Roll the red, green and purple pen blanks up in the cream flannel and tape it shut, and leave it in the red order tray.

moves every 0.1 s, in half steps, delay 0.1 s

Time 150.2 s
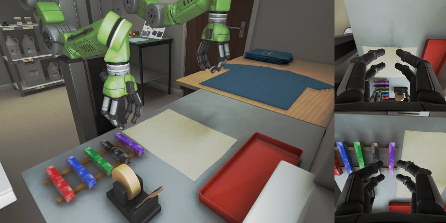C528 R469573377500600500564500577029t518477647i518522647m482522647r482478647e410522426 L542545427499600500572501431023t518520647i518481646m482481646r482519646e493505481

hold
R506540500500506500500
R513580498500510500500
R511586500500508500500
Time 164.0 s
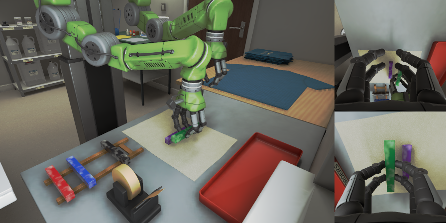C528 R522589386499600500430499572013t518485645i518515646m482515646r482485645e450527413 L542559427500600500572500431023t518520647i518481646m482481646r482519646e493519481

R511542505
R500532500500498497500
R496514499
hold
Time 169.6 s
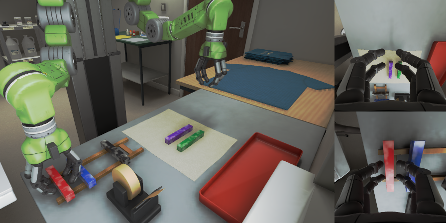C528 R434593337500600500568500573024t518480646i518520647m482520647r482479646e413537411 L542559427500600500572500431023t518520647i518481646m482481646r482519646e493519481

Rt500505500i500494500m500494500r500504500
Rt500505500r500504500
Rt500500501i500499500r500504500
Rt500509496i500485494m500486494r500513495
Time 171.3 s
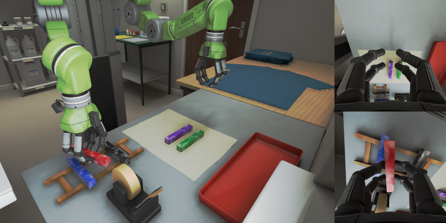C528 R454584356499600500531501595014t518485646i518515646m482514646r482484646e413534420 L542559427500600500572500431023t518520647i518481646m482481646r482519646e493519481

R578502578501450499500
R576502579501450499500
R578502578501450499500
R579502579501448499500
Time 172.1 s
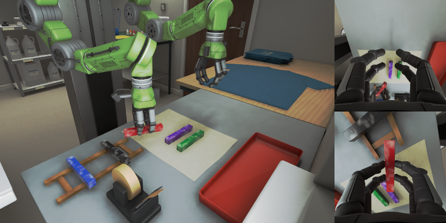C528 R489585391499600500454500589014t518485646i518515646m482514646r482484646e420534422 L542559427500600500572500431023t518520647i518481646m482481646r482519646e493519481

R576506577501450499500
R563522564501458499500
R547538546500470497500
R524546524
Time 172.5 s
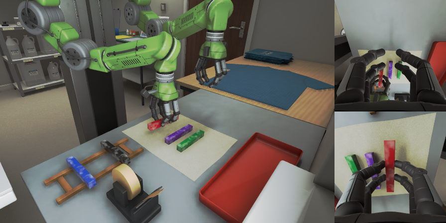C528 R503590404499600499429500571014t518485646i518515646m482514646r482484646e429534423 L542559427500600500572500431023t518520647i518481646m482481646r482519646e493519481

R507542507503496497500
R500526500
R499508499
hold
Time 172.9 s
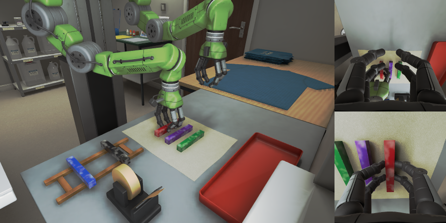C528 R504596405499600500428499569014t518485646i518515646m482514646r482484646e429536423 L542559427500600500572500431023t518520647i518481646m482481646r482519646e493519481

hold
hold
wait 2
R496498499
hold
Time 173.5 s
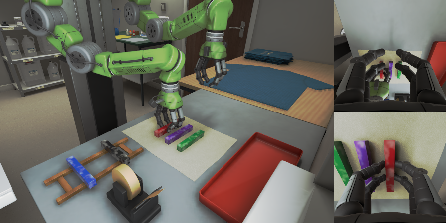C528 R504596405500600500428500570014t518485646i518515646m482514646r482484646e429536423 L542559427500600500572500431023t518520647i518481646m482481646r482519646e493519481

hold
R500498500
hold
Rt500511496i500483493m500484494r500516494
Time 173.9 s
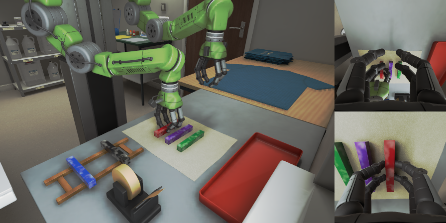C528 R504596405500600500428500570014t518485646i518515646m482514646r482484646e429536423 L542559427500600500572500431023t518520647i518481646m482481646r482519646e493519481

R499498501t500501500i500499500m500499500r500501500
Rt500499500i500501500m500501500r500499500
Rt500499500i500501500m500501500r500499500
Rt500498499i500501499m500501499r500499499
Rt500498499i500502499m500502499r500498499
R497490500t500495500i500506500m500506500r500495500
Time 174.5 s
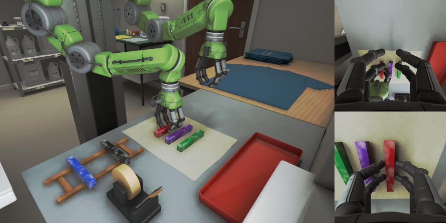C528 R504596405500600500428500570020t518481646i518517646m482517646r482481646e429536423 L542559427500600500572500431023t518520647i518481646m482481646r482519646e493519481

R497478500
R492472509499498499500r500497501
R480472517497494500500
R468480530499492501500
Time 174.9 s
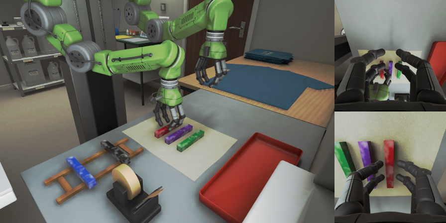C528 R502591406500600499427501568029t518477646i518523647m482522647r482477646e427535424 L542559427500600500572500431023t518520647i518481646m482481646r482519646e493519481

R461490537500490500500
R464508535500490500500
R474530524501494501500
R494532506
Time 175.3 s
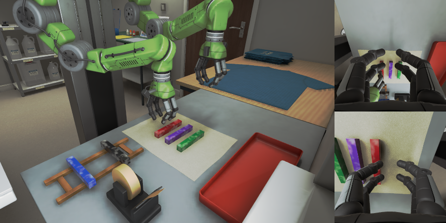C528 R496591413500600499423501564029t518477646i518523647m482522647r482477646e420536426 L542559427500600500572500431023t518520647i518481646m482481646r482519646e493519481

R517518483
R533504468
R538500464
R535498464
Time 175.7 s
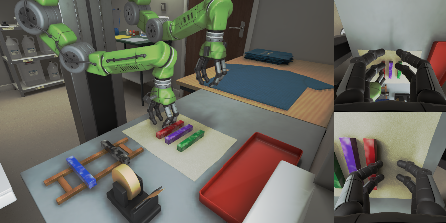C528 R500595409500600500423500563029t518477646i518523647m482522647r482477646e426536424 L542559427500600500572500431023t518520647i518481646m482481646r482519646e493519481

R532498467
R526498473
R521498478
R514498486
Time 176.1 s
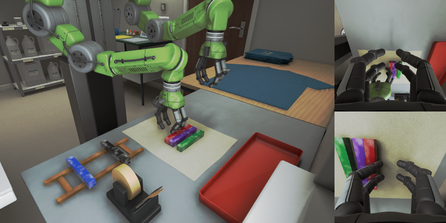C528 R507595402499600500423500563029t518477646i518523647m482522647r482477646e433535421 L542559427500600500572500431023t518520647i518481646m482481646r482519646e493519481

hold
R500498500
hold
hold
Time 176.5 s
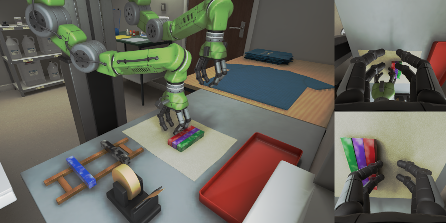C528 R508594401500600500423500563029t518477646i518523647m482522647r482477646e434535421 L542559427500600500572500431023t518520647i518481646m482481646r482519646e493519481

R487496510499504499500t500502500i500497500m500497500r500502500 L477506506
R473492519499510499500i500495499m500495499r500505499 L455516512
R449492518501510499500t500511496i500483494m500483494r500517494 L432524518
R429492510501508499500t500501500i500498500m500498500r500502500 L415530521
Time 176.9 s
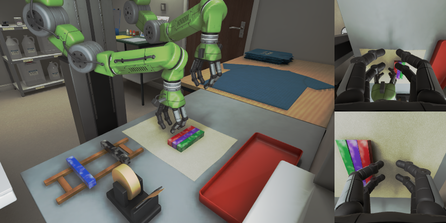C528 R501593404501600500426501568013t518484644i518513644m482513644r482487644e428536423 L532563430500600500572500431023t518520647i518481646m482481646r482519646e487522486

R419496503t500508498i500489497m500489497r500510497 L408534523
R418498499t500496502i500508503m500508503r500492503 L410536521500498500500
R418500496e461504509 L414542520e460514556
R419502497 L420552520
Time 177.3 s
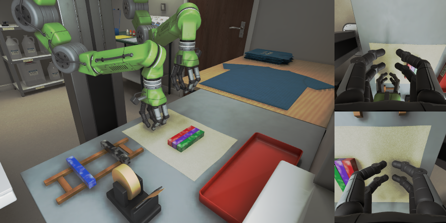C528 R484593403501600500427501568021t518481646i518518646m482518646r482482646e413537427 L513571434501600500573500431023t518520647i518481646m482481646r482519646e477528498

R424506498t500498501 L432564518
R432514498i500501500 L448576514
R459522499 L470586508
R484526502 L489590503
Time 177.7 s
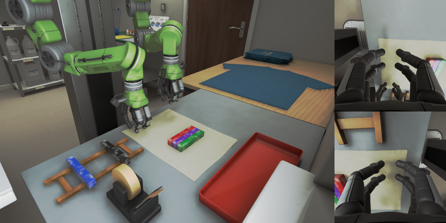C528 R472596403501600500427501569024t518480647i518520646m482520647r482480646e401538431 L504588436500600500573500431023t518520647i518481646m482481646r482519646e473534506

R499518501 L499574501
L500550500
R500506500 L500524500
Ri500501501 L500508500
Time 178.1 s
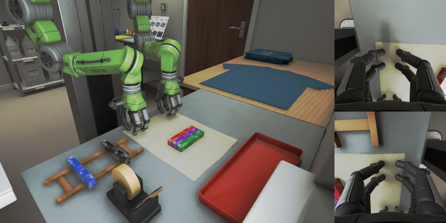C528 R472597403501600500427501568023t518481647i518519646m482519646r482480646e400538431 L504597436500600500573500431022t518519647i518481646m482481646r482519646e473538507

Rt500499500
Rm500501501 Li500499501m500499501
Rt500503500i500499501m500499501r500502500 Lt500497500i500501501m500501501r500498501
R503506497t500505500i500496500m500496500r500505500 L503504500t500495500i500504500m500504500r500496500
R504504496 L504504499t500495500m500504500r500495500
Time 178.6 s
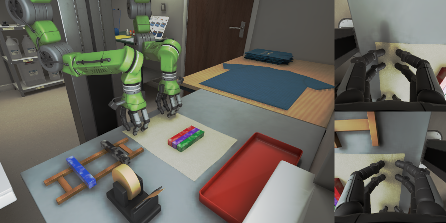C528 R473597403501600500427501568017t518484646i518517646m482517646r482483646e401538431 L504597436500600500573500431017t518516647i518483646m482483646r482517646e473538506

R506504494t500505500i500496500m500496500r500505500 L506504497t500495500i500504500m500504500r500495500
R506504494t500505500i500497500m500496500r500504500 L506504497t500495500i500504500m500504500r500496500
R506504494i500497501r500504501 L506504497t500496500i500504500m500504500r500496500
R504504496t500504501i500497501m500496501r500504501 L504504499t500496500i500504500m500504500r500496500
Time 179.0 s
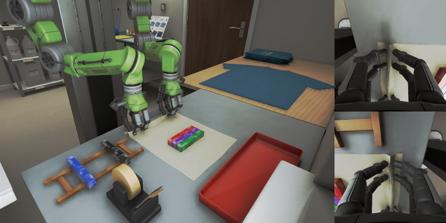C528 R474597402501600500427501569007t518490646i518512646m482512646r482489646e402538430 L505597435500600500573500431006t518510646i518488646m482488646r482511646e474538505

R504504496t500504501i500497501r500504501 L503504497t500496501i500504501m500504501r500496501
R504504496t500504500i500496500m500496500r500505500 L506504497t500496501r500496501
Rt500506500i500495500m500494500r500506500 L504504499t500495500i500504500m500505500r500495500
R503504497t500506500i500495500m500498500r500506500 L503502500t500494500i500505500m500501500r500494500
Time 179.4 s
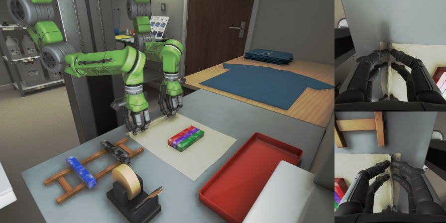C528 R475597401501600500427501568000t518494647i518509647m482510647r482493647e403538430 L506597434500600499573500431000t518506647i518490647m482488647r482509647e474538504

R504488496t500506500i500495500m500501500r500506500 L504488499t500494499i500506499m500501499r500493499
R507470493t500503499i500496499m500496499r500503499 L508468494t500496499i500505499r500492499
R515442484t500514492i500480490m500479491r500518490 L515440484t500491496i500511495m500512496r500489495
R524424478t500524486i500467480m500465481r500531480 L524424478t500481490i500526486m500528487r500475486
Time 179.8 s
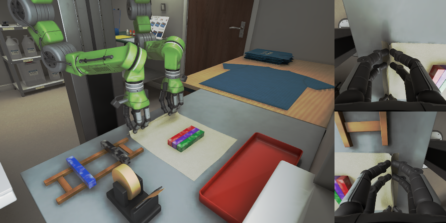C528 R477588398501600500427501568000t518495648i518509647m482510648r482495648e405537429 L509588432500600500573500431000t518505648i518490648m482488647r482504647e475536502

R535424467t500531480i500459471m500458471r500540470 L533424468t500472482i500538475m500540476r500464474
R547432457t500530480 L545432457t500470480i500542471m500540473r500463472
R554440450 L553440448
R558448445 L558448445
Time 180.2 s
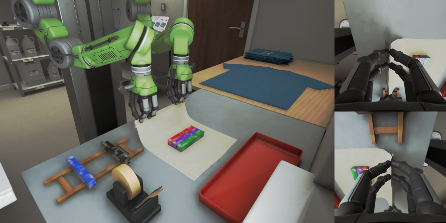C528 R487574389501600500427501569000t518496647i518509647m482510647r482495647e418531423 L519574422500600500573500431000t518504648i518490648m482493645r482502646e482531490

R561460442 L563460441m500535476
R564472440 L564472440r500465473
R565490438 L565490438
R565506438 L565506438
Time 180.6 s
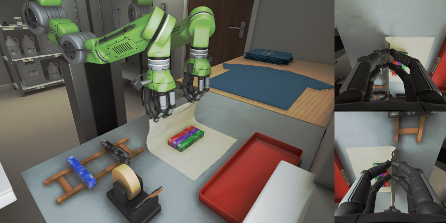C528 R500570377500600500427500568000t518496647i518509647m482510647r482495647e434526414 L531570411499600501573501431000t519504648i518490648m482493645r482502646e492525474

R564522440 L564522440
R561536442499500499500 L561536442
R553554448 L554554450
R542566460 L542568460
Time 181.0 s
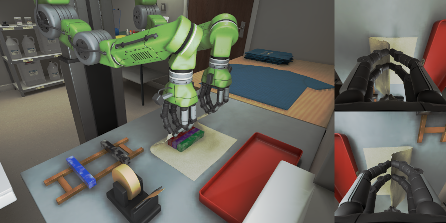C528 R514579363499600501427499568000t518496647i518509647m482510647r482495647e447524404 L546579397499600501573502431000t519504648i518490648m482493645r482502646e502524461

R526574476 L526576476
R513574490 L511574488
R501562499 L501562499
R497544503 L497544503
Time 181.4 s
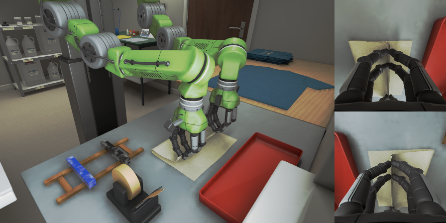C528 R517592361500600500427500568000t517496647i518510647m482510647r482495647e451526401 L549592394499600501573501431000t519504647i518490648m482493645r482502646e505526458

R496524504 L496524504
hold
hold
hold
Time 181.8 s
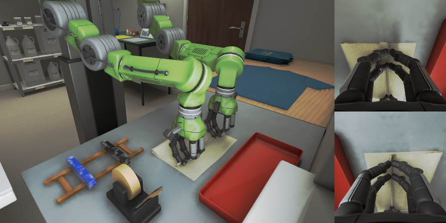C528 R517595361500600500427500568000t517496647i518510647m482510647r482495647e451527402 L548595394500600500573500431000t519504647i518490648m482493645r482502646e505527458

hold
hold
hold
L497498503
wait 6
Rt501529481i500459472m500459472 L499496501i500541471r500466474
R499496501t501520487i500468480m500467480r500530480 Lt500479486i500533479m500527483r500475482
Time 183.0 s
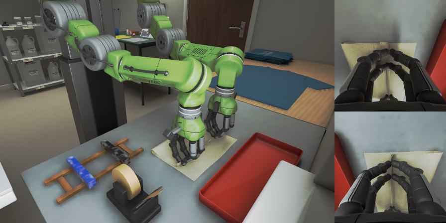C528 R517595361501600500427500568000t517496647i518510647m482510647r482495647e451527402 L548595395500600500573500431000t519504647i518490648m482493645r482502646e504527458

Rt501502495i500489493m500489493r500508493 L499496501t500498495i500511492m500507495r500496494
Rt501486499i500507499m500507499r500489499 Lt500513499i500493498m500490501r500515500
Rt501485500i500512500m500511500r500485500 Lt500515500i500489500m500487502r500516502
Rt501485501i500515501m500514501r500484501 Lt500516501i500486501r500514502
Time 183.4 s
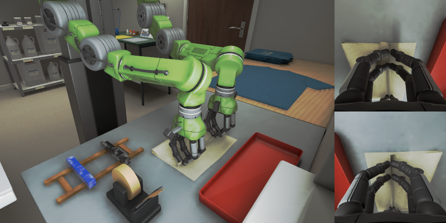C528 R517595361501600500427500568012t518485646i518513646m482513646r482487646e451527402 L548595395500600500573500431012t519514646i518487645m482487646r482512645e504527458

Rt500494501i500508501m500507501r500492501 Lt500506500i500493501
Rt500499500i500502500m500502500r500498500 Lt500501500
Lm500499500
Rt500501500
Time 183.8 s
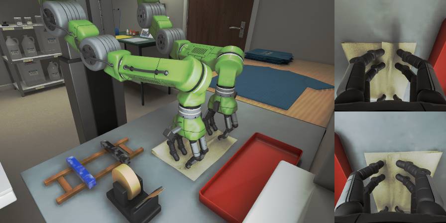C528 R517595361501600500427500568025t518480646i518520646m482521647r482480647e451527402 L548595395500600500573500431025t519520646i518479646m482480647r482520646e504527458

R501494499 L501492499t500499500
R504488496 L504486496
R507482493 L508484491
R511482488 L511484491
R515486484 L517486486
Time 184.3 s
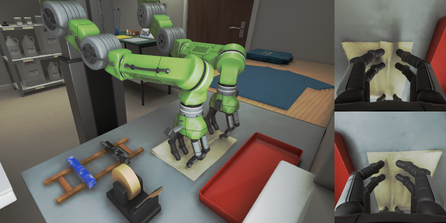C528 R519592359501600500427501568024t518480647i518520646m482521647r482480647e453525400 L550592393500600500573500431024t519520646i518480646m482480647r482520646e506525456

R520494483 L521494481
R521504481 L519504480
R517512483 L515512484
R508518491 L510518493
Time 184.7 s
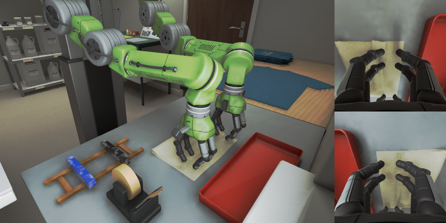C528 R523593355500600500427500568024t518480647i518520646m482521647r482480647e458521396 L554592389500600500573500431024t519520646i518480646m482480647r482520646e510521451

R501520499500502500500 L503522500
R497518503 L497520503
R497514503 L499514501
R499508501
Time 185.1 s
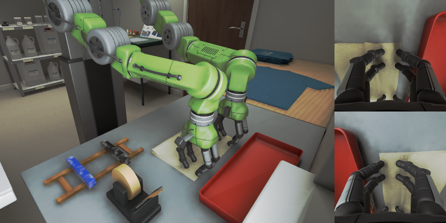C528 R524597355500600500428500569024t518480647i518520646m482520647r482480646e459520396 L555597388500600500573500431024t519520646i518480646m482480647r482520646e511521450

L497504503
Li500501500
hold
Rt500502500i500498500m500498500r500502500 Lt500498500i500502500m500502500r500498500
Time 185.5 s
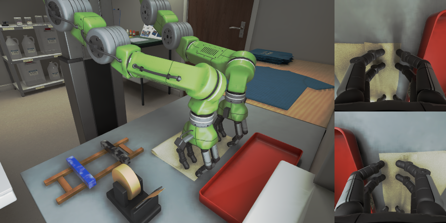C528 R524597355500600500428500569023t518481646i518520646m482520646r482481646e459520395 L555597388500600500573500431023t519519646i518480646m482481646r482520646e511521450

R493504504t500505500i500496500m500496500r500504500 L496504504t500496500i500504500m500504500r500496500
R492504506 L494504506t500496500
R490504507t500504500i500496500m500496500r500504500 L493504507t500496500i500504500m500504500r500496500
R490504507t500504500i500496500m500496500r500504500 L493504510t500496500i500504500m500504500r500496500
R490504507t500504500i500496500m500496500r500504500 L493504510t500496501m500504501r500496501
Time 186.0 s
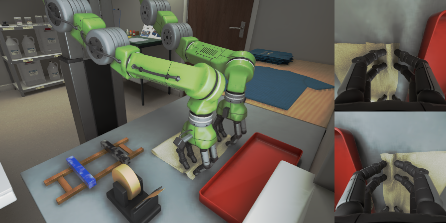C528 R523597355500600500428500569013t518486646i518515646m482516646r482485646e458522396 L554597389500600500573500431013t519514646i518485646m482485646r482515646e510522451

R492504509t500504501i500496501m500496501r500504501 L492504509t500496501i500503501m500504501r500496501
R492504509t500504501i500497501m500496501r500504501 L492504509t500496500i500503500m500504500r500496500
R490504507t500504500i500496500m500496500r500504500 L492506509t500495500i500504500m500505500r500495500
Rt500505500i500495500m500495500r500505500 Lt500495500i500504500m500505500r500495500
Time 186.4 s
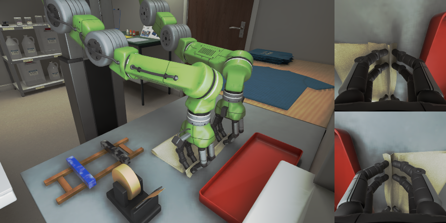C528 R522597356501600500428501569001t518493647i518510646m482510647r482491647e457523397 L553597390500600500573500431002t519508646i518489646m482491646r482509646e509523453

R494502503t500505500i500495500m500495500r500505500 L494502506t500496500i500504500m500504500r500496500
R493490507t500505500i500495500m500495500r500505500 L493490507t500495500i500504500m500505500r500495500
R489476512t500500499i500494499m500494499r500506499 L489476512t500494500i500505500m500506500r500494500
R480460517i500497499m500493499r500507499 L483458517i500506499m500507499r500493499
